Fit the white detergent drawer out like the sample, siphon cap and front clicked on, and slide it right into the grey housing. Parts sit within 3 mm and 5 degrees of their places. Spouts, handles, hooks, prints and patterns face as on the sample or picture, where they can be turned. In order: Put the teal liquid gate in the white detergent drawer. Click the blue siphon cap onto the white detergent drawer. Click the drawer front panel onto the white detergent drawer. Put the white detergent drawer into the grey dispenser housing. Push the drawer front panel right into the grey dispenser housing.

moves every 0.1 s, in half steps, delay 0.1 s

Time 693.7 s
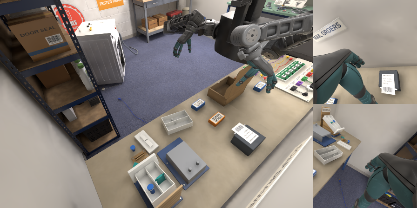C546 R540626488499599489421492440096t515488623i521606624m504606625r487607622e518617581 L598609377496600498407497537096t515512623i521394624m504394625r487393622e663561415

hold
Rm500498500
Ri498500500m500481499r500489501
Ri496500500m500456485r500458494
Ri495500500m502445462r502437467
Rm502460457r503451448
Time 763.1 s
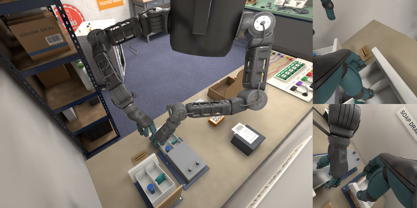C546 R483650345501595470587485453040t515520625i524574626m506574625r490540566e421581445 L500687356501600501580499560051t515486624i524420625m506420625r490457556e611631380

L521500471t500492500i500504500m500503500
L510498485t500501500i500499500m500499500
Lt500503500i500497500m500497500
L502496499t500504500i500495500m500495500
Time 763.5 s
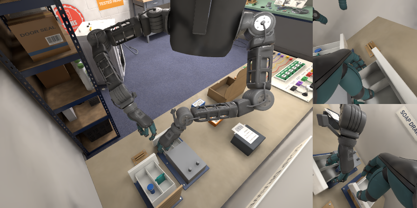C546 R483650345501595470587485453040t515520625i524574626m506574625r490540566e421581445 L504687351501600501580499560054t515488625i524419625m506419625r490457556e614630378

L501486502t500509500i500491500m500491500r500502504
L500472508499500498500t500507500i500495500m500495500r500503506
L502456527494500495500t500503500r500502508
L504448549490500495500
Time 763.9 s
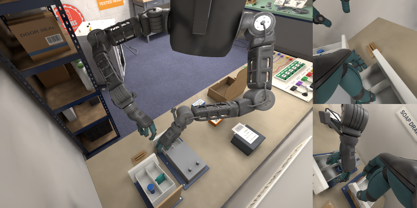C546 R483650345501595470587485453040t515520625i524574626m506574625r490540566e421581445 L504683352502600500580498560069t515496625i524411625m506411625r490460561e614630377

L501454575487500491500r500500504
L494464592484500488500t500495500i500506500m500506500
L481484597484500488500t500489500i500512500m500512500e460514520
L474506589485500490500t500489500e453516524
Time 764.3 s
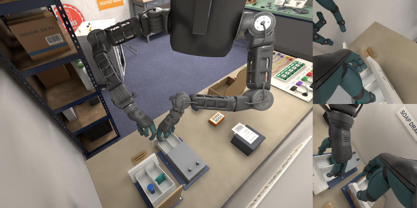C546 R483650345501595470587485453040t515520625i524574626m506574625r490540566e421581445 L504674367508599490580499560063t515493625i524415625m506415625r490460566e610632381

L479532563488502493500t500497500i500505500m500505500e464516525
L491548534493502496500t500498500i500502500m500502500e483514520
L508544500i500502500m500502500
L522530475t501487498i499507499m500507498r500499498
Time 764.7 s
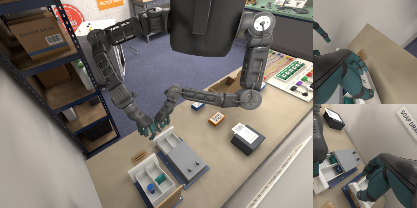C546 R483650345501595470587485453040t515520625i524574626m506574625r490540566e421581445 L501681378513598482580500559047t515486625i524423625m506423625r490460566e606635384

L531516457t500496500i500502500m500502500r500499500
L534506452t500501500i500498500m500498500r500500501
L536502452m500496501
L534502452m500497501
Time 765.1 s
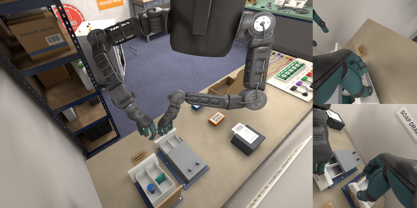C546 R483650345501595470587485453040t515520625i524574626m506574625r490540566e421581445 L507684370513598483581500559041t515481624i524425625m506425625r490460566e613633382

L530502460m500498501
L523502466
L517502474
L513500481
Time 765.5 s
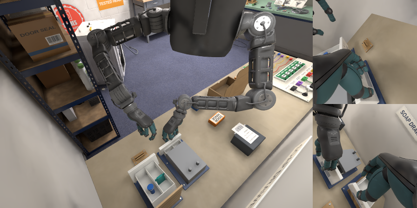C546 R483650345501595470587485453040t515520625i524574626m506574625r490540566e421581445 L513684362512598483581500559044t515483624i524424625m506423626r490460566e619631380

L509500489
L506500492m500500499
hold
hold
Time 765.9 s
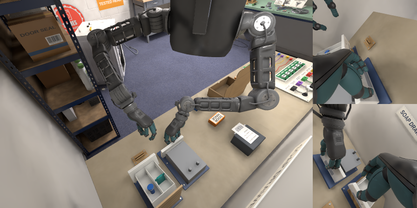C546 R483650345501595470587485453040t515520625i524574626m506574625r490540566e421581445 L514684360512598483581500559044t515483624i524424625m507423625r490460566e620631380

hold
L495498506
L488492516t500506500i500494500m499494500
L476476532t500511500i500489500m499488500e475500499
L467458545m500491500e464500498
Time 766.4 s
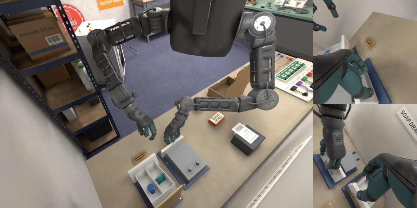C546 R483650345501595470587485453040t515520625i524574626m506574625r490540566e421581445 L513683362513598483580500559051t515486624i524420625m506420625r490460566e618631380

L462438549e456502499
L462430549e452502500
L470440540e458498500
L481460527
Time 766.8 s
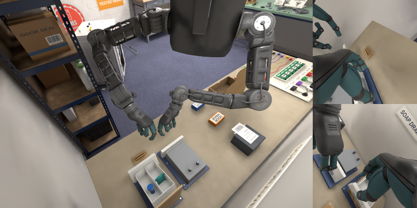C546 R483650345501595470587485453040t515520625i524574626m506574625r490540566e421581445 L505670372512598482581500559066t515494624i524413625m506413625r490460566e609631379

L491480513
hold
hold
hold
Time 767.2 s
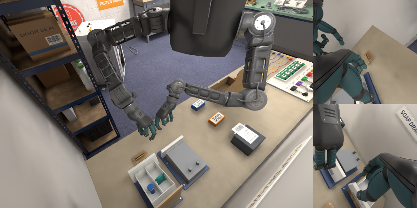C546 R483650345501595470587485453040t515520625i524574626m506574625r490540566e421581445 L504667374513598483581500559066t515494624i524413625m506413625r490460566e607631380

hold
hold
hold
hold
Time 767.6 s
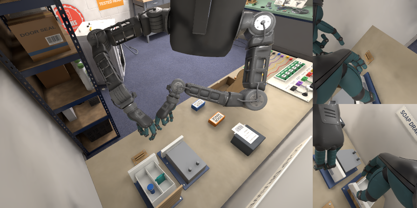C546 R483650345501595470587485453040t515520625i524574626m506574625r490540566e421581445 L504667374513598483581500559066t515494624i524413625m506413625r490460566e607631380

hold
hold
hold
hold
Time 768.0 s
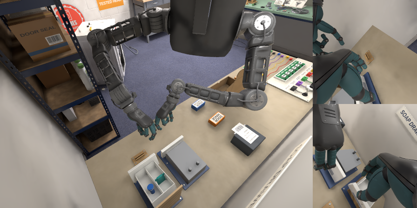C546 R483650345501595470587485453040t515520625i524574626m506574625r490540566e421581445 L504667374513598483581500559066t515494624i524413625m506413625r490460566e607631380

done
